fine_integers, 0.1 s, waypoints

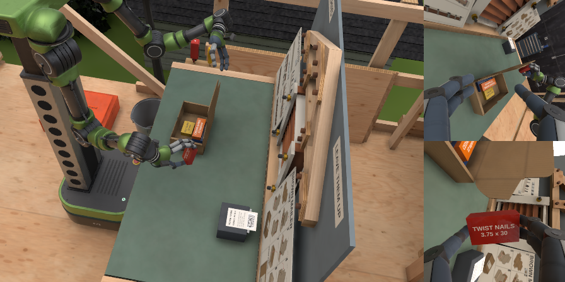R 549 -290 198, 79 52 -34, 21 28 94, 75, tips 0 -47 146, 12 46 147, -12 45 146. L 599 141 280, 24 -80 -56, -43 -60 68, 69, tips 0 44 146, 12 -43 146, -12 -42 146. Base. Camera 703 -1162 1472, -5 60 -80, 98 16 6
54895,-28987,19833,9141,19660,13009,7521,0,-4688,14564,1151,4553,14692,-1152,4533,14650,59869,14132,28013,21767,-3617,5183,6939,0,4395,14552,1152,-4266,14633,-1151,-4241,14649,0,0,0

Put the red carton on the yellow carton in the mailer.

51238,-24534,19840,17589,14775,13392,6083,0,-3726,14545,1152,3883,14676,-1152,3740,14632,59835,14170,28016,21833,-3580,5141,6954,0,4424,14553,1152,-4356,14637,-1151,-4205,14659,-2,-18,-10
